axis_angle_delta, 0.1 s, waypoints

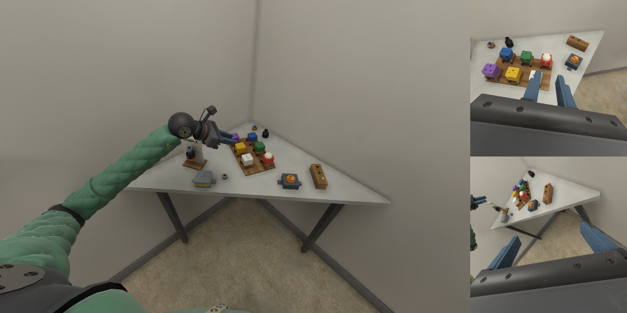R 419 -552 1107, 65 56 -51, 36 -82 -44, 110. L 683 142 1102, 50 -67 -54, -84 -52 -13, 28. Base. Camera 138 16 1527, 72 14 -68, 20 -98 0

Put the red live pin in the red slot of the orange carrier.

right position: 0.0 -0.2 0.0; rotation: 0.10 -0.99 0.06 0.1
left position: 2.0 -6.3 -1.3; rotation: 0.53 0.41 -0.74 0.6
base: 0.0 0.0 0.0
